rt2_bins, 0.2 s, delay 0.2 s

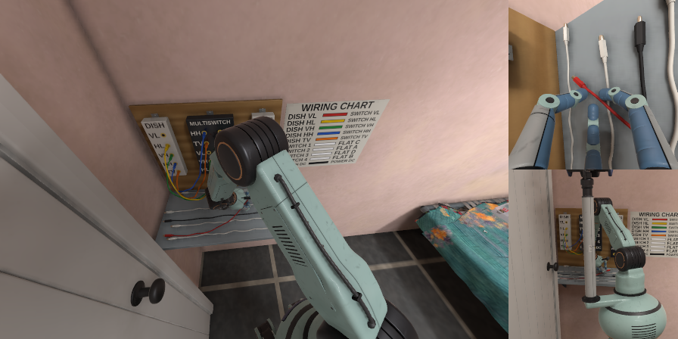R 518 3 865, 32 -54 -78, -39 67 -63, 20, tips 0 -18 147, 16 9 147, -15 9 146. Base. Head -25 43. Camera 47 175 1544, 66 -31 -69, -42 -91 0

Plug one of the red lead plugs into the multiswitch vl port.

0 133 118 133 123 125 132 211 128 128 128 128 128 128 128 128 128 128 128 128 128 128
